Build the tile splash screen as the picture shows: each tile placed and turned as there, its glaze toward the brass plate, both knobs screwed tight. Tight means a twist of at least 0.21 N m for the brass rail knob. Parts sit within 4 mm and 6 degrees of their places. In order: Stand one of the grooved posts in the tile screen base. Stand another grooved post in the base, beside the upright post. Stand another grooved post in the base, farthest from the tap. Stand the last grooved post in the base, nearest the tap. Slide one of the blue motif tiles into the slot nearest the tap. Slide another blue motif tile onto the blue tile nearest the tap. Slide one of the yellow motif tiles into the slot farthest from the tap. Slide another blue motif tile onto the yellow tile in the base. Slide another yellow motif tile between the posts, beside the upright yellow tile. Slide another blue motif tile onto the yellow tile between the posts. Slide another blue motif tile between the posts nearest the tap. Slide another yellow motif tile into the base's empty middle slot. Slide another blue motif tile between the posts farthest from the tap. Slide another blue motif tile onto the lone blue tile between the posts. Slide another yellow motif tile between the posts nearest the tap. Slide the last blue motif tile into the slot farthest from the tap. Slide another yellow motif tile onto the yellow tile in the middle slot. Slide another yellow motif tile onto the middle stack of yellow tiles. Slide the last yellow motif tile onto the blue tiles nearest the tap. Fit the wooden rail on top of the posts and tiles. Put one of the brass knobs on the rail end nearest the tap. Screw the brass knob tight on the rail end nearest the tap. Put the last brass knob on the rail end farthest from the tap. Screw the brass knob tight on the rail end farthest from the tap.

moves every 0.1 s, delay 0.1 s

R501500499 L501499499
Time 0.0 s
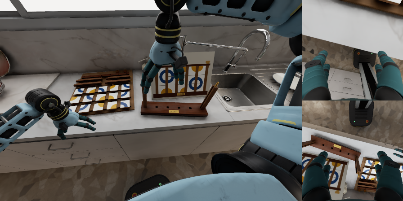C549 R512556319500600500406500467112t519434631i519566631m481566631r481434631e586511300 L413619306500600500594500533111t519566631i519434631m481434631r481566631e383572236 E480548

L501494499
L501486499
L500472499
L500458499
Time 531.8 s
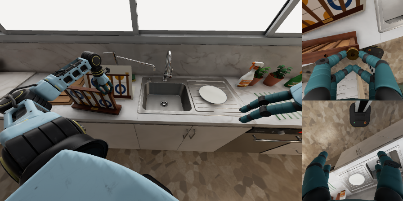C549 R579557278500600500415500553112t519434631i519566631m481566631r481434631e609511208 L429617372500600499589499455022t519519631i519481631m481495627r481507627e399567301 E532549

L493499508501572500500
L495499509501571500500e501479507
L497499509501572500500
L499499510500571500500
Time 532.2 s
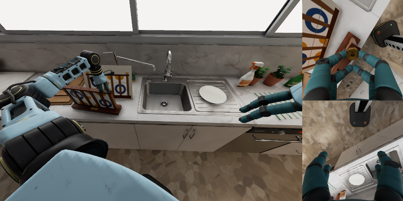C549 R579557278500600500415500553112t519434631i519566631m481566631r481434631e609511208 L426617374500600499532499405022t519519631i519481631m481495627r481507627e399563303 E532549

L502499510500571500500
L504499509500571500500
L506499508501571500500
L508499507501570500500
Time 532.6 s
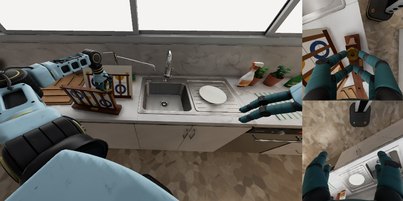C549 R579557278500600500415500553112t519434631i519566631m481566631r481434631e610511209 L427617378500600499456499410022t519519631i519481631m481495627r481507627e401550307 E532549

L508499505501561500500
L507499503500551500500
L506499501500541500500
L506499500500536500500
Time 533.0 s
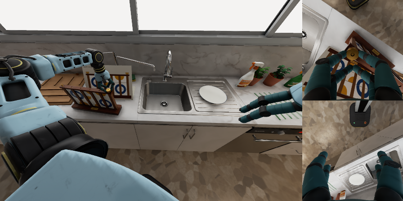C549 R579557278500600500415500553112t519434631i519566631m481566631r481434631e610511208 L429617380500600500409500459022t519519631i519481632m481495627r481507627e404544310 E532549

L506499499500534500500
L506499499500533500500
L506499498500533500500
L506499498500533500500
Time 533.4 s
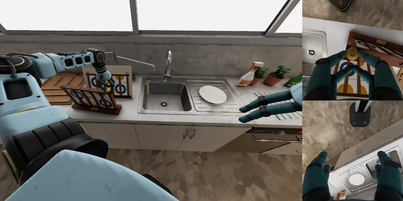C549 R579557278500600500415500553112t519434631i519566631m481566631r481434631e610511208 L431617380500600500400500497022t519519631i519481632m481495627r481507627e405543311 E532549

L506499497501533500500
L506499497501533500500
L505499497500532500500
L505499496500533500500
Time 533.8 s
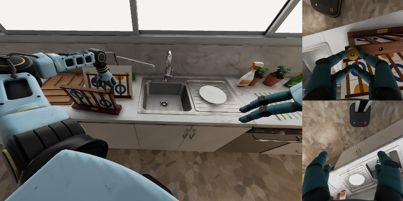C549 R579557278500600500415500553112t519434631i519566631m481566631r481434631e610511208 L432617380500600500405500532022t519519631i519481632m481495627r481507627e405543311 E532549

L505499496500533500500
L505499495500532500500i501521491
L504499495500526500500i501521491
L503499496500520500500i502521491
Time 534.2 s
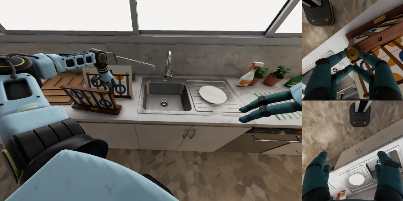C549 R579557278500600500415500553112t519434631i519566631m481566631r481434631e610511208 L434617379500600500422500563022t520519631i519481632m481495627r481507627e405543310 E532549

L502499496500515500500i502521491
L500499498500496500500i502521491
Li502522491
Li502521491
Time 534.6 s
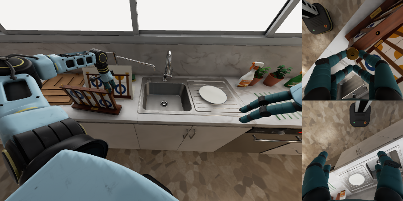C549 R579557278500600500415500553112t519434631i519566631m481566631r481434631e610511208 L434617379500600500434500575022t520519631i519481631m481495627r481507627e405544310 E532549

Li502521491
Li502521491
L501499498500502500500i502521491
L501499497500506500500i503521491
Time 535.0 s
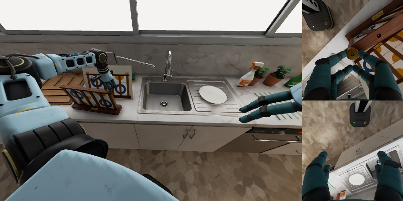C549 R579557278500600500415500553112t519434631i519566631m481566631r481434631e610511208 L434617379500600500428500570022t519519631i519481631m481495627r481507627e405543310 E532549

L501499497500510500500i503521491
L502499496501512500500i503521491
L502499496501512500500i503521491
Li503522491
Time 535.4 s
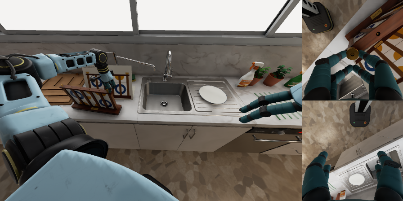C549 R579557278500600500415500553112t519434631i519566631m481566631r481434631e610511208 L434617379500600500434500575022t520519631i519480631m481495627r481507627e405543310 E532549

L501499497500505500500t498485494i503521491
Li503521491
Li503521491
Li504522491
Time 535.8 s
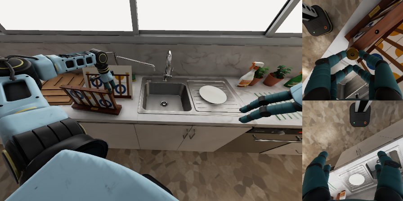C549 R579557278500600500415500553112t519434631i519566631m481566631r481434631e610511208 L435617378500600500439500579022t520519631i519480631m481495627r481507627e404544310 E532549

Lt499488496i503518494m500505497r500494497
Lt500495499i501507498m500502499r500498499
Lt500501500i500499500m500499500r500501500
Lt500503500i500497500m500497500r500503500
Lt500505499i500495499m500495500r500505500
Lt499510499i500489499m500483502r500515502
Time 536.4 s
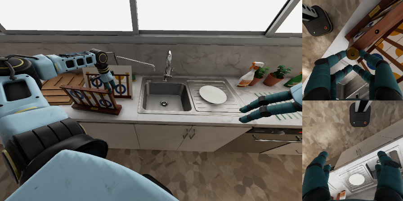C549 R579557278500600500415500553112t519434631i519566631m481566631r481434631e610511208 L435617378500600500439500579026t520521632i519478632m481493627r481508627e404544310 E532549

L500498498t499509500i500493500m500482503r500516503
Lt499504500i500496500m500485503r500514503
Lm500491502r500509502
Li500501500m500495501
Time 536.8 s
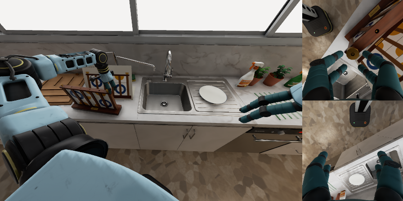C549 R579557278500600500415500553112t519434631i519566631m481566631r481434631e610511208 L435617378500600500439500580043t519530631i519471631m481477630r481523630e404544310 E532549

L500499498t500499500
Lm500498500r500502500
hold
L500498498
L500497498
L500492498
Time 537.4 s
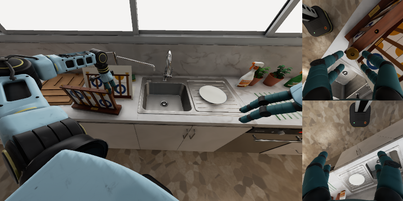C549 R579557278500600500415500553112t519434631i519566631m481566631r481434631e610511208 L434617378500600500439500580041t519529631i519471631m481472631r481528631e404544310 E532549

L500486497
L500476497
L500468496500498499500
L501468494499491495500
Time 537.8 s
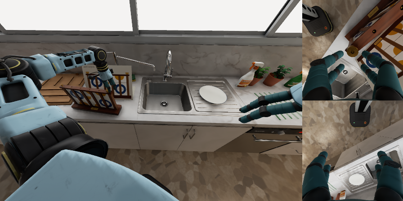C549 R579557278500600500415500553112t519434631i519566631m481566631r481434631e610511208 L435612378500600500439500580041t519529631i519471631m481472631r481528631e404544309 E532549

L501474491497482490500
L502481486495472484500
L502485483494465479500
L502487480493459476500e494570480
